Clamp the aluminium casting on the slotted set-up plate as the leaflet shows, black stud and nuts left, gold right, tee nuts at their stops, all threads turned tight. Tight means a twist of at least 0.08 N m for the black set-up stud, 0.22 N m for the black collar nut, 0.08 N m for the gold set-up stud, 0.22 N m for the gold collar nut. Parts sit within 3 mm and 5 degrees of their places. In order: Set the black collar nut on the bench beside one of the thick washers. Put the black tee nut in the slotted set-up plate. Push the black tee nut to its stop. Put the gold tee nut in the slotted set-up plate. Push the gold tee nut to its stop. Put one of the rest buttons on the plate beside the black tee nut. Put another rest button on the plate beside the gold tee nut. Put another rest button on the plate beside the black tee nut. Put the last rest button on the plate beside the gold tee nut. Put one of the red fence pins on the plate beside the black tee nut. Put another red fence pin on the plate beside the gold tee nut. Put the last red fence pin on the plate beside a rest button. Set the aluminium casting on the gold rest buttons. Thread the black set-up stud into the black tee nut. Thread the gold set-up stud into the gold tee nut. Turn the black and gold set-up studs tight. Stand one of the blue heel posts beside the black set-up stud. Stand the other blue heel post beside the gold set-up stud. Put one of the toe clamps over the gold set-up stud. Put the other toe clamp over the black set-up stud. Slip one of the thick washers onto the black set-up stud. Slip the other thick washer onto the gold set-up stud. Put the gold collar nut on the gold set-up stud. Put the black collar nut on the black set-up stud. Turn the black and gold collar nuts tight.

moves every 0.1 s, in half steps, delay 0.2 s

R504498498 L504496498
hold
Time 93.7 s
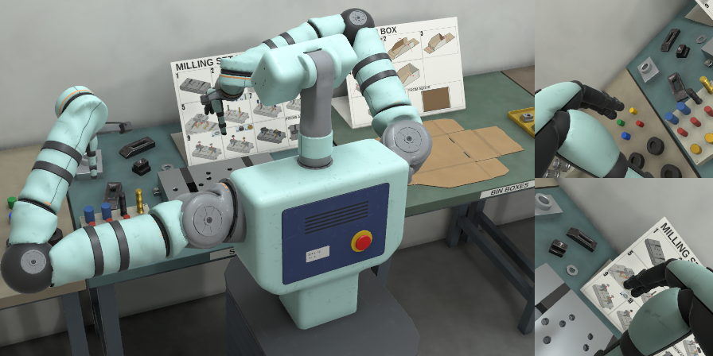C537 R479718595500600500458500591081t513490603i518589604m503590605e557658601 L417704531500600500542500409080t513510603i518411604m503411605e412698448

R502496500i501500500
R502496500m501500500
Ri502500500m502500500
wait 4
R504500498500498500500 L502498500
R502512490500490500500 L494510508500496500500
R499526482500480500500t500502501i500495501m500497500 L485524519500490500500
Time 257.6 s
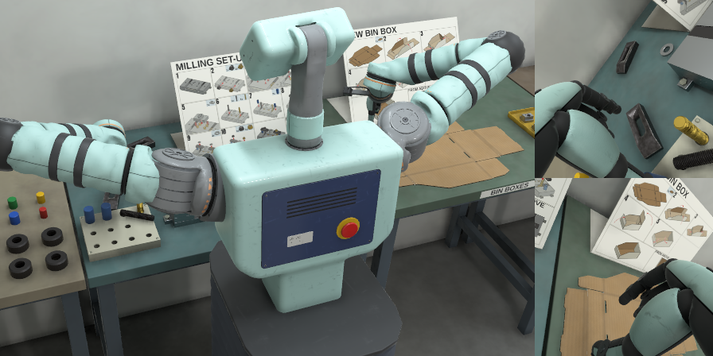C537 R580734630500600500526500597029t513511604i513568605m505536562e632656574 L422749577500600500519500402061t513511603i513411604m505463562e392672496

L508496496502506508500
L516500493505512518500
L528504491505518532500
L538506489506524542500t500497501i500503501
R502496498 L542508488506526548500t500492501i500508501
L542508486504526550500t500488501i500511501
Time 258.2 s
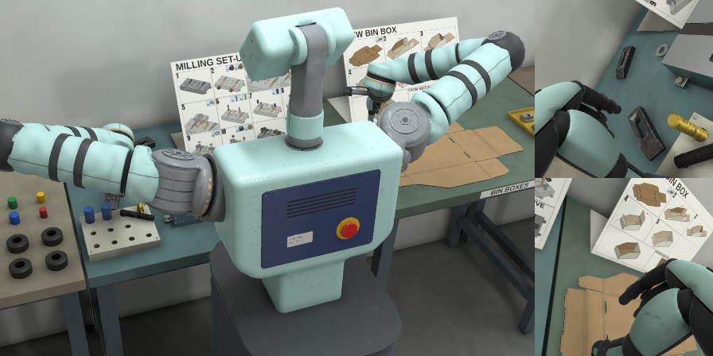C537 R580734630500600500526500597029t513511604i513568605m505536562e632656574 L424750576487599503510504401061t513511603i513411604m505463562e392673498

L542510486500526548500t500488500i500512500
L538514487498524546500t500488500i500512500
L534530489498520542500t500488500i500513500e525550567
L528546491497514534500t500486500i500513500e526556561
L516544493499508520500t500488500i500510500e519546537
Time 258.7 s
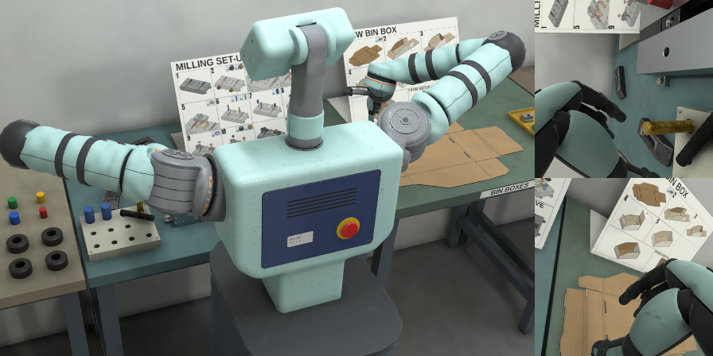C537 R580734630500600500526500597029t513511604i513568605m505536562e632656574 L434753573447584513483505401039t513496604i513427605m505463562e394683513

L504534496i500505500e511530516
L500520496500500502500t500502500
L498508496t500497499i500507499m500500499
Lt500498500i500501500m499500500
Lt500495499i500504499m500500499
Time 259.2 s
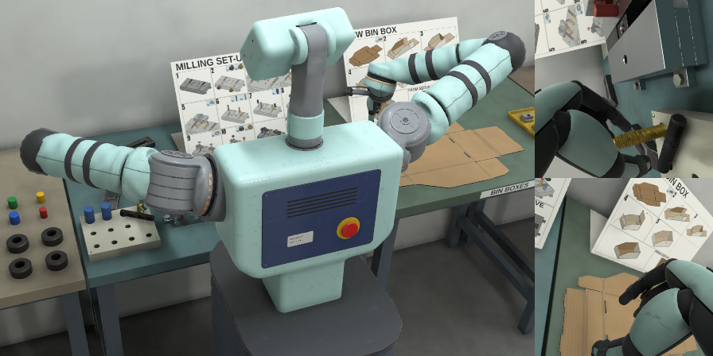C537 R580734630500600500526500597029t513511604i513568605m505536562e632656574 L437763572434574516476500403018t513482605i513440605m505463562e399694522

Lt500499500i500498500m500500501
hold
L500498498
L500508500
L500522500
L500532500
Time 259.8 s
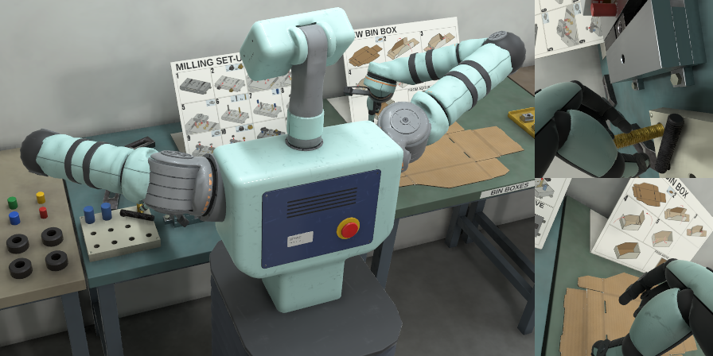C537 R580734630500600500526500597029t513511604i513568605m505536562e632656574 L437764572434574516476500403015t513480604i513441605m505463563e399694522

L500538498
L500536498
L500528498e506514506
L500514498
hold
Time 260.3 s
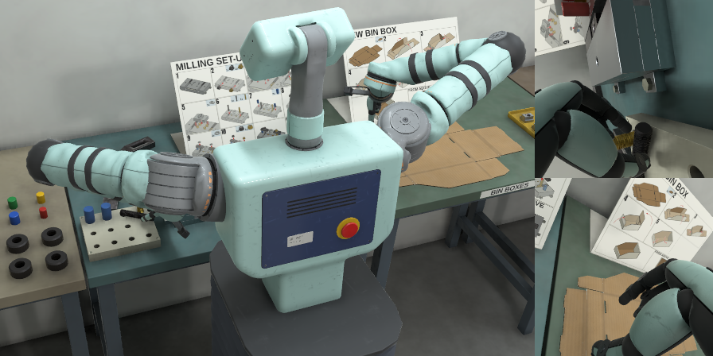C537 R580734630500600500526500597029t513511604i513568605m505536562e632656574 L437774573434574516476500403015t513480604i513441605m505463563e400700523

hold
Lt500498500i500501500
Lt500496500i500503500
hold
Lt500497500i500503500
Lt500497500i500503500
Li500503500
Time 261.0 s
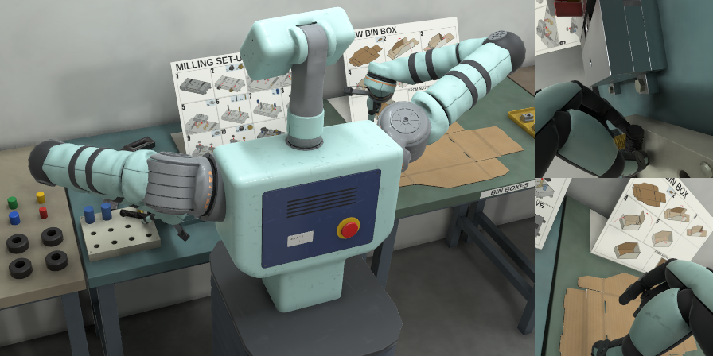C537 R580734630500600500526500597029t513511604i513568605m505536562e632656574 L437775573434574516476500403011t513477604i513443605m505463563e401701523

Lt500497500i500503500
Lt500497500i500503500
Lt500497500i500503500
Lt500497500i500504500
Lt500501500i500501500
Lt501493498i501507498m500500498
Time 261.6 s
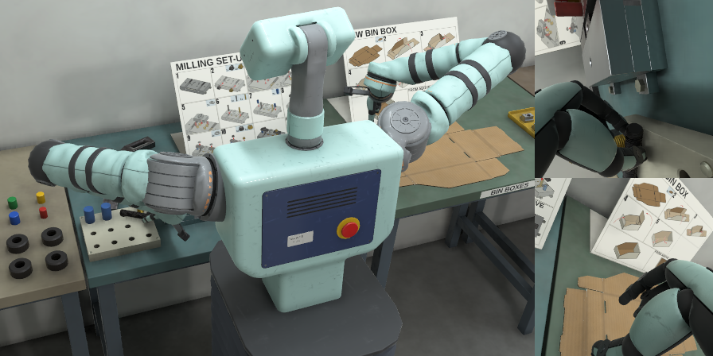C537 R580734630500600500526500597029t513511604i513568605m505536562e632656574 L437775573434574516476500403005t513473604i513448605m505463563e401701523

Lt501484494i502515494m500500497
Lt502479492i503519492
Lm500500497
Li504519492
Lm500500497
hold
Lm500500497
